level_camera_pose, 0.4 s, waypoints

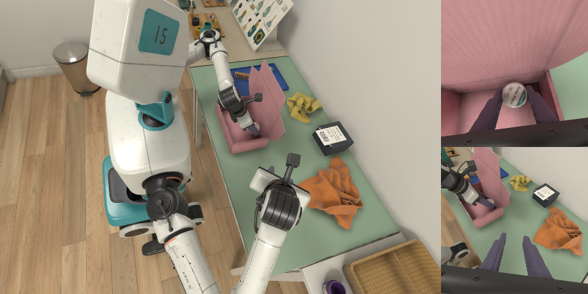R 232 594 264, 32 74 59, 88 0 -47, 38. L 225 786 567, 53 84 16, 28 0 -96, 53. Base. Camera 844, 9 86 50, 99 -10 0
R558649316532574559588500453038 L556696392553584516528500404053 B500500500

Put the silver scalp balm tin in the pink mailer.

R558648316531574559588500453038 L557705392552584515528500404064
